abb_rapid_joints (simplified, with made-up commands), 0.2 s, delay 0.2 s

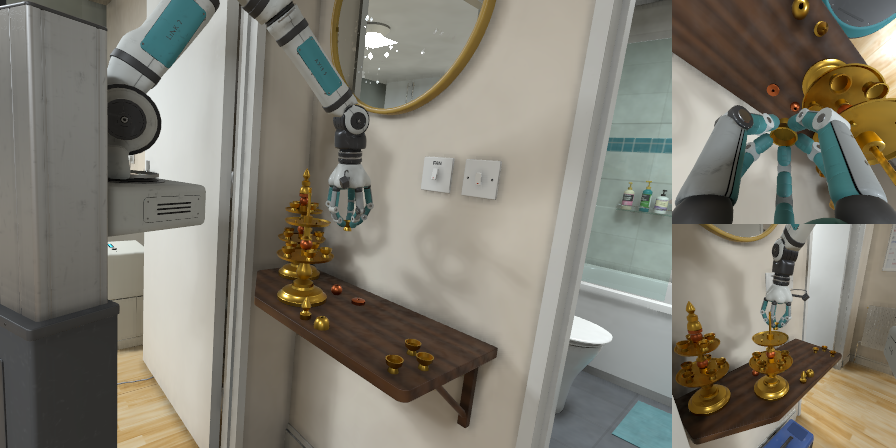R joints 31 21 112 7 39 -92, 513 -250 232, 15 0 -99, 55 83 8, 28, tips 0 -23 145, 20 -7 144, 13 17 145, -13 18 145, -21 -7 145. Torso joints 732. Base. Camera -397 -694 384, 87 46 -16, 48 -87 9
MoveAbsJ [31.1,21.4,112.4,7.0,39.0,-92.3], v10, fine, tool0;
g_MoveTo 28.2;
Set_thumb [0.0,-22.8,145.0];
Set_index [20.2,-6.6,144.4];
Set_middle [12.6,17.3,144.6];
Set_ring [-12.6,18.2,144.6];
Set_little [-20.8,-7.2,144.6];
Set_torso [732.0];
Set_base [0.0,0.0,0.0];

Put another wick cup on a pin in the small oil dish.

MoveAbsJ [28.4,4.5,127.4,4.5,40.3,-84.1], v400, fine, tool0;
g_MoveTo 13.7;
Set_thumb [0.0,-17.9,142.9];
Set_index [14.4,-4.5,141.5];
Set_middle [8.7,11.5,141.7];
Set_ring [-8.9,12.1,141.6];
Set_little [-14.0,-4.4,141.5];
